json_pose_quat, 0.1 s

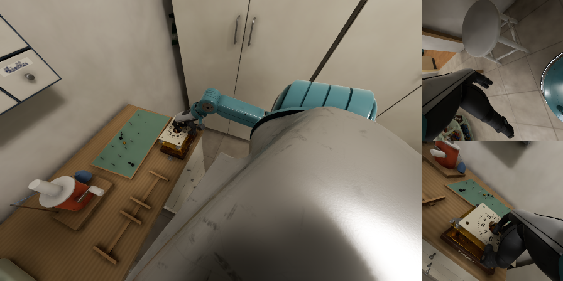R 422 -317 846, 2 11 -99, 97 23 4, 17, tips 17 24 107, 18 67 108, 6 45 63. L 103 306 611, -63 -10 -77, -52 -68 51, 96, tips 15 12 123, 21 -106 124, 4 -106 125. Base. Camera 103 -59 1364, 31 -46 -83, -83 -56 0
{"right": {"position": [0.422, -0.317, 0.846], "rotation": [0.026, -0.617, -0.785, -0.048], "gripper": 0.017, "thumb": [0.017, 0.024, 0.107], "index": [0.018, 0.067, 0.108], "middle": [0.006, 0.045, 0.063]}, "left": {"position": [0.103, 0.306, 0.611], "rotation": [0.176, 0.870, -0.356, -0.293], "gripper": 0.096, "thumb": [0.015, 0.012, 0.123], "index": [0.021, -0.106, 0.124], "middle": [0.004, -0.106, 0.125]}, "base": [0.000, 0.000, 0.000]}

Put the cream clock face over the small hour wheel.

{"right": {"position": [0.422, -0.317, 0.845], "thumb": [0.017, 0.023, 0.107], "index": [0.018, 0.068, 0.108]}}
